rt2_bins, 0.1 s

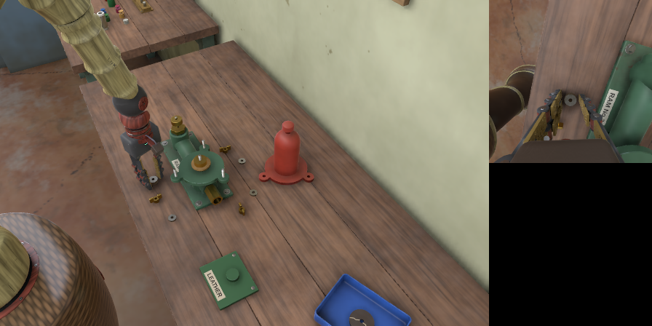R 486 153 27, 0 0 -100, 100 -3 0, 37. Camera 100 -603 902, 49 48 -72, 67 -74 -3

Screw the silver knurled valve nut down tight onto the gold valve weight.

0 128 128 128 128 128 128 183
